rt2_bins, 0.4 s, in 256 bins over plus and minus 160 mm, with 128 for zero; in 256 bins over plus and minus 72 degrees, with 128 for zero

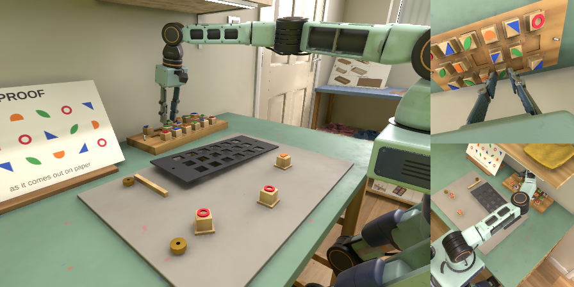R 751 133 70, 21 1 -98, -6 100 0, 33. Base. Camera 27 672 301, 63 -69 -36, -74 -67 0

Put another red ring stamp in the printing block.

0 113 137 142 128 128 130 179 128 128 128
